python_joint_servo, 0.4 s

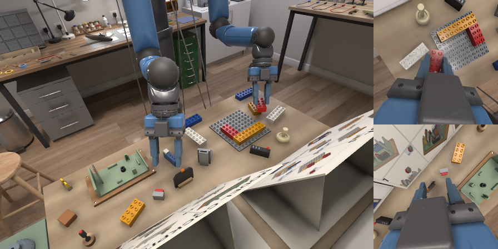R joints 31 0 113 -11 -86 22, 439 -476 110, 28 -38 -88, -81 -59 0, 50. L joints -26 4 101 13 -77 -26, 487 -40 72, 31 -40 -86, -79 -61 0, 30. Torso joints 768. Base. Camera 730 -670 530, -54 52 -66, 74 67 -8
right.servo_j([0.534, -0.001, 1.967, -0.187, -1.508, 0.377])
right.gripper.move(0.050)
left.servo_j([-0.461, 0.064, 1.758, 0.224, -1.345, -0.447])
left.gripper.move(0.030)
torso.move(0.768)
base.move(0.000, 0.000, 0.000)

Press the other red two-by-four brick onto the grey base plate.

right.servo_j([0.682, 0.136, 1.729, -0.237, -1.420, 0.491])
left.servo_j([-0.617, 0.077, 1.741, -0.007, -1.293, 0.005])
left.gripper.move(0.020)
